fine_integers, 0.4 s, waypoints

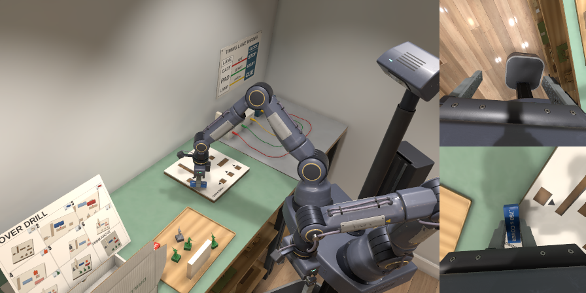R 391 -514 74, 0 0 -100, -41 -91 0, 24. L 408 179 321, 0 0 -100, 0 -100 0, 110. Base. Camera 941 639 1236, -39 -70 -60, -90 42 10
39122,-51404,7365,30720,-6568,0,2400,40785,17882,32089,31416,-1,-34,11000,0,0,0

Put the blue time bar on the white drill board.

35009,-60036,7223,31418,1034,-209,15,40793,17862,32091,31415,-1,-16,11000,4,-2,1
